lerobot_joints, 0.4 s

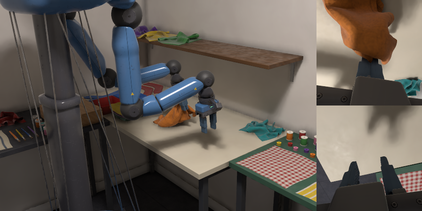R joints 33 -7 119 2 -107 -111, 354 -381 123, 9 -1 -100, 98 -18 9, 42. L joints -41 21 81 -4 -89 120, 495 -124 117, 22 -10 -97, 96 -17 23, 4. Torso joints 722. Base. Camera -813 -1255 766, 66 67 -34, 70 -72 -5
{"right_j1.pos": 32.6, "right_j2.pos": -6.9, "right_j3.pos": 118.9, "right_j4.pos": 2.2, "right_j5.pos": -107.4, "right_j6.pos": -111.3, "right_grip.pos": 44, "left_j1.pos": -41.0, "left_j2.pos": 21.3, "left_j3.pos": 81.1, "left_j4.pos": -4.1, "left_j5.pos": -89.1, "left_j6.pos": 120.3, "left_grip.pos": 4, "t1.pos": 721.6, "forward.pos": 0.0, "left.pos": 0.0, "turn_left.pos": 0.0}

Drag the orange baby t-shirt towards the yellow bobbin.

{"right_j1.pos": 32.6, "right_j2.pos": -6.9, "right_j3.pos": 118.9, "right_j4.pos": 2.2, "right_j5.pos": -107.4, "right_j6.pos": -111.3, "right_grip.pos": 44, "left_j1.pos": -43.7, "left_j2.pos": 26.7, "left_j3.pos": 65.9, "left_j4.pos": -1.1, "left_j5.pos": -80.9, "left_j6.pos": 124.0, "left_grip.pos": 0, "t1.pos": 721.6, "forward.pos": -0.2, "left.pos": 0.1, "turn_left.pos": 0.0}
